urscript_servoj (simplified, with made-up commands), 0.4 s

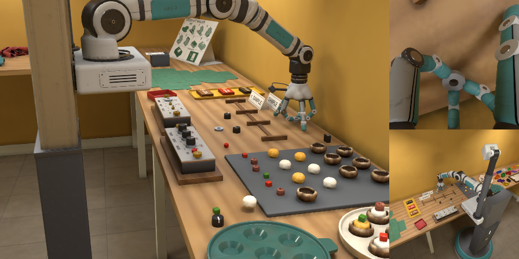R joints -13 78 46 0 56 7, 757 157 12, 0 0 -100, 100 9 0, 27, tips 0 -21 132, 98 -32 141, 12 17 132, -13 17 132, -100 -32 140. Torso joints 771. Base. Camera -32 -1287 528, 25 91 -32, 96 -26 -1
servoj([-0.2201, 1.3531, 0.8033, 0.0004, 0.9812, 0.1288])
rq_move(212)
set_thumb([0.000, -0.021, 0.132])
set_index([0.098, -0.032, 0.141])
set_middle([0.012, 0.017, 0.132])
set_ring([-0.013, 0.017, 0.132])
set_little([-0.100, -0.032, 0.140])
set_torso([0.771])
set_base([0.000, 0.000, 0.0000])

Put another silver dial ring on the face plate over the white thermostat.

servoj([-0.2406, 1.1898, 1.0079, -0.0017, 0.9402, 0.0838])
rq_move(236)
set_thumb([0.000, -0.018, 0.130])
set_index([0.100, -0.032, 0.140])
set_middle([0.010, 0.013, 0.130])
set_ring([-0.011, 0.014, 0.130])
set_little([-0.094, -0.031, 0.143])
set_base([0.000, 0.000, -0.0001])
